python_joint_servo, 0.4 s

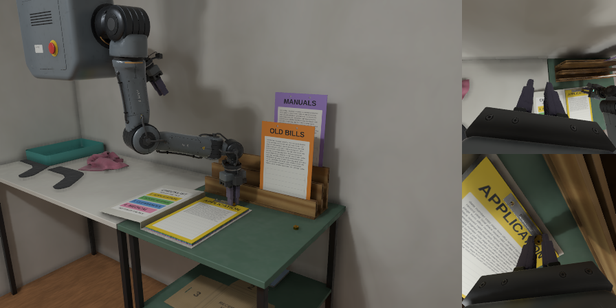R joints -1 -3 16 82 19 -80 77, 394 -348 32, 0 0 -100, 93 -36 0, 16. L joints 111 33 -112 130 -62 -21 -7, 451 86 426, 46 -18 -87, -20 -98 10, 24. Torso joints 691. Base. Camera -674 -1194 595, 75 60 -26, 62 -78 -1
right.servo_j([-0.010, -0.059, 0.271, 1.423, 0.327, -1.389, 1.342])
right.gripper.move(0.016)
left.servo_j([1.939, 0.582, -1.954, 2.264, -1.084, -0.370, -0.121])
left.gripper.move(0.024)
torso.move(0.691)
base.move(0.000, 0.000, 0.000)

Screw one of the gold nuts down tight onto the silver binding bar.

right.servo_j([-0.013, -0.061, 0.276, 1.429, 0.302, -1.386, 1.317])
right.gripper.move(0.031)
